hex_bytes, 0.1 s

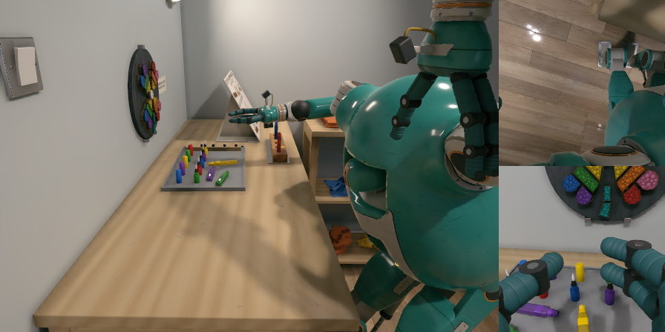R -50 271 1184, -98 8 -19, -19 1 98, 29, tips 0 -24 146, 12 23 147, -12 22 146. L 237 132 433, 0 100 0, -25 0 97, 126, tips 0 75 145, 12 -74 147, -12 -74 147. Base. Camera 441, 0 35 94, 100 0 0

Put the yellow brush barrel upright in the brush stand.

7C57FD83A8077347FAC4E800800800800800800800800800800800800800800800000800800800800800800800800800800800800
